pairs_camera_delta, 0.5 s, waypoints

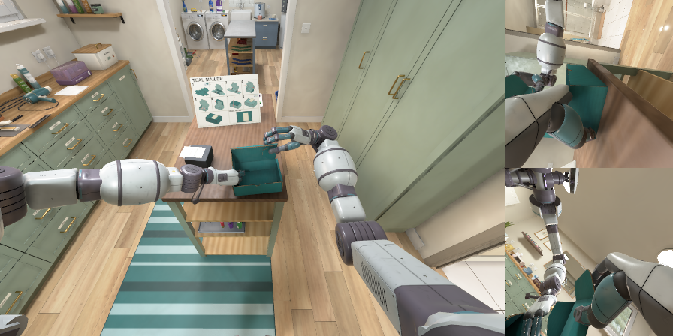R 73 -94 745, -92 29 26, -35 -38 -86, 46, tips 31 24 154, 28 92 155, 6 89 154. L -91 37 882, 12 -10 99, -99 1 12, 4, tips 21 -49 153, 29 -74 154, 6 -73 154. Base. Head 0 47. Camera 1546, 0 -68 -73

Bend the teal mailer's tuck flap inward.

R: position x=+4 y=+4 z=+2 rotation rx=+10.3 ry=-3.5 rz=-3.8 grip=-42 thumb thumb_x=-8 thumb_y=+26 thumb_z=-6 index index_x=+1 index_y=-20 index_z=-4 middle middle_x=+0 middle_y=-11 middle_z=-2 | L: position x=+2 y=+5 z=+6 rotation rx=+2.3 ry=+0.4 rz=+0.8 grip=-4 thumb thumb_x=+3 thumb_y=-23 thumb_z=-9 index index_x=+0 index_y=+15 index_z=-6 middle middle_x=+0 middle_y=+5 middle_z=-3 | base forward=+0 left=+0 turn_left=+0.0
